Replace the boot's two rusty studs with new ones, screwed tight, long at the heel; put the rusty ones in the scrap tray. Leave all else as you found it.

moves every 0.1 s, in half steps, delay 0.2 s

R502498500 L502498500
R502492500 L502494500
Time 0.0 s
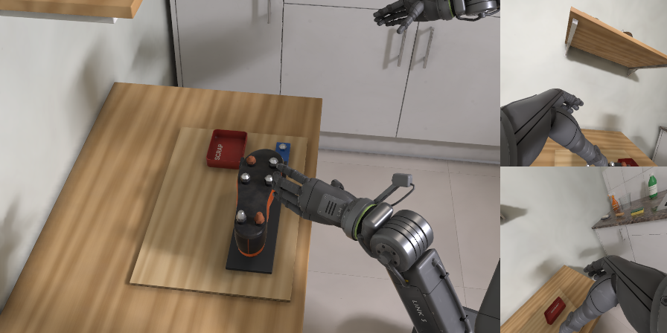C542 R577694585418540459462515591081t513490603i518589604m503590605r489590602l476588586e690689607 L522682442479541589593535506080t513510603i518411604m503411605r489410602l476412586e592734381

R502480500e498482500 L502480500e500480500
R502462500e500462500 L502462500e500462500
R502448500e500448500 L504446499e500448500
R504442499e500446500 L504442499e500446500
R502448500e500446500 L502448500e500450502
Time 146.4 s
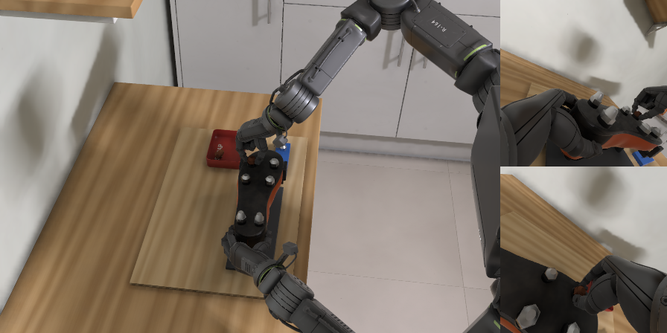C542 R498740517502600501401502516005t513527604i513552605m506537557r492534552l483534546e574667558 L498751472513526596599500487059t513496605i517423606m504424605r489426602l477427592e573749380

R502498502498386502500e521528517
R500498502498390502500m500500498r500500498l500500498e508552510
R500498504498388502500
R500498502496378502500
R500498500496368500500m500501498r499501499l500501499
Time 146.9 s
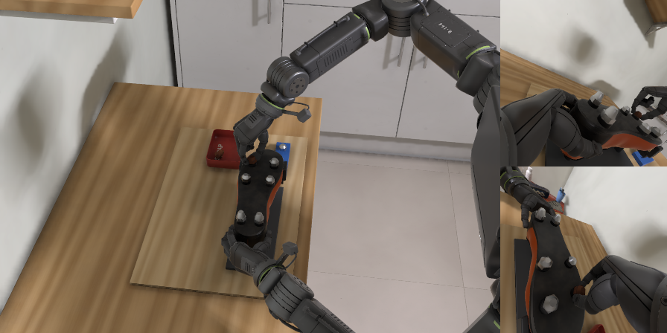C542 R498740517501600503424503435005t514527604i513553605m506537554r492533549l482534544e579675562 L498751472513526596599500487059t513496605i517423606m504424606r489426602l477427592e573749380

R500498498494360500500e418540441
R502498496494370500500
R502498496496394500500e419506431
R504498496498422500500t500511496i502486495r500501499e435474435 Le500504500
R504496498500454500500t500503499i500496499r500501500
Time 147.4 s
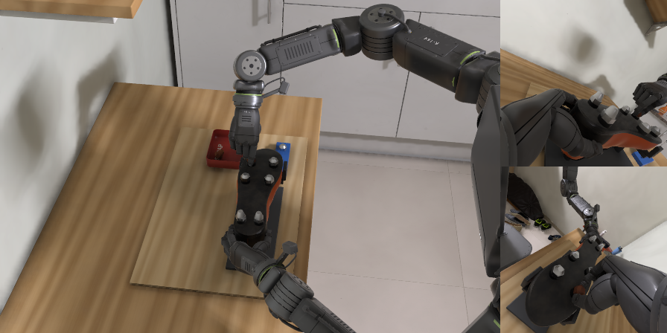C542 R498740517499600500508500400006t513527604i513553605m506538552r491534548l482535543e565682552 L498751472513526596599500487059t514496605i517423606m504424606r489426602l477427592e573749380

R502496498t501500500i500501500r500499500
Rt501499500i500502500r500499500
Rt500499500i500502500
Rt500498500i500502500
Rt500497500i500503500
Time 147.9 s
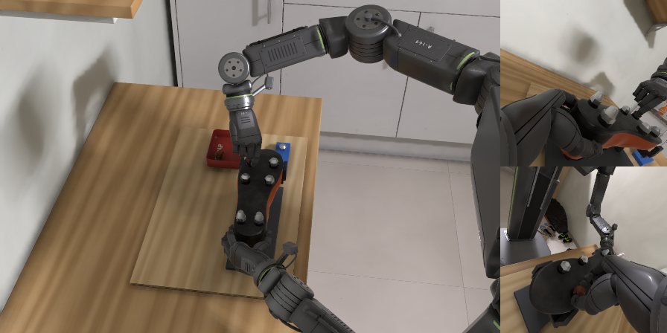C542 R498740517499600500528500404010t514524604i513555605m506538552r492534548l482535543e560679547 L498751472513526596599500487059t513496605i517423606m504424606r489426602l477427592e573749380

hold
Rt499498500i500502500m500499503r500500502l500499501 Lt500468495m500509499r501505500
Rt499498500m500500505r500501504l500498505
Ri500501500m500500506r500500504l500499504
Rm500500505
Rm500499504r500500502l500500501
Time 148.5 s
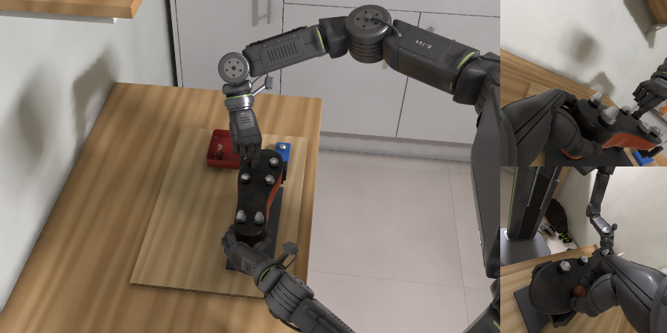C542 R498740517499600500528500404014t513521604i513558605m506537556r492534550l482533546e560679547 L498751472513526596599500487059t513496605i517423606m503424605r490426602l477427592e573749380

Rm500499503l500500501
Rt500499500m500500502r500500502l500500501
Rm500500502l501500501
Rr500500502l501500501
Rl500500501
Rl500500501
Rr500500501
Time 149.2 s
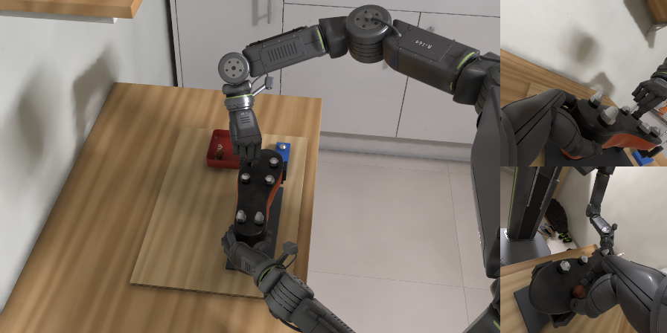C542 R498740517499600500528500404015t513520604i513559605m506536562r492534555l482533549e560679547 L498751472513526596599500487059t513495605i517423606m503424605r490426602l477427592e573749380

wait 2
R502498498500524500500l500500501e510490510
R502498498500554498500
R504498498500592498500
R504498500500618500500e572470563
R504498500500632500500
R504496498500634502500e566452543
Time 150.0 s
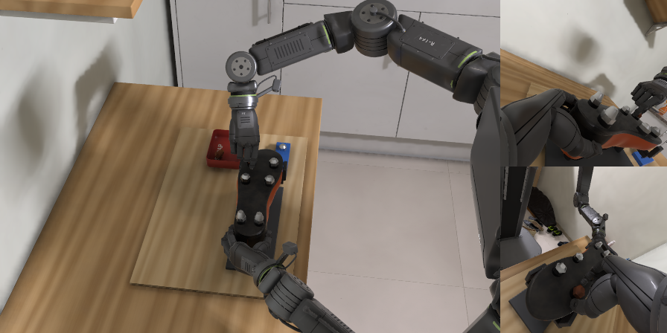C542 R498740517501600501493501400015t513520604i513559605m506536562r492534556l482533550e568675554 L498751472513526596599500487059t513495605i517423606m503424605r490426602l477427592e573750380

R502496496498618504500
R502496492498596504500
R502496494498580504500
R504498496498574500500e485426467
R504498496498576500500e491462482
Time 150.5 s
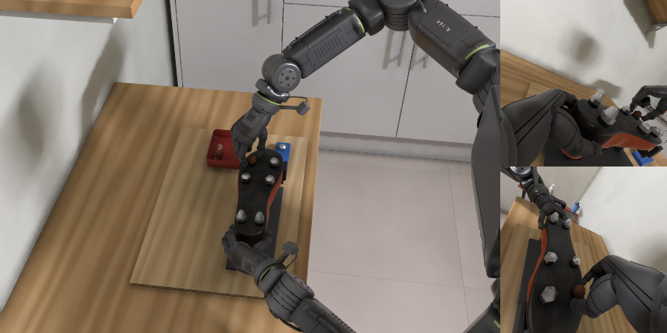C542 R498740517501600501419501442015t513520604i513559605m506536562r492534556l482533550e576662558 L498751472513526596599500487059t512495605i517423606m503424605r490426602l477427592e573749380

R502498496498578500500e498514504
R500496498500584502500e498540512
R498496502502600504500
R498496502502618504500e459538480
R498496498502632502500
